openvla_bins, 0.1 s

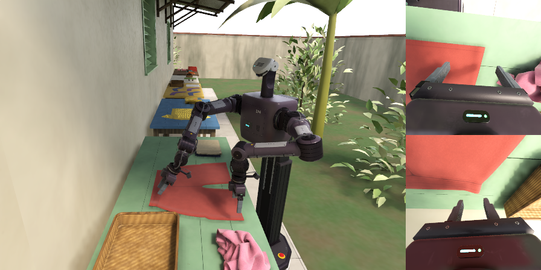R -223 282 1317, -55 80 24, 18 39 -90, 47. L 165 333 1237, -3 94 35, 7 35 -93, 110. Base. Camera 1625, 3 -94 -35

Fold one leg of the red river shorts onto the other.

126 131 128 125 133 131 102 128 128 128 128 128 128 255 128 128 128
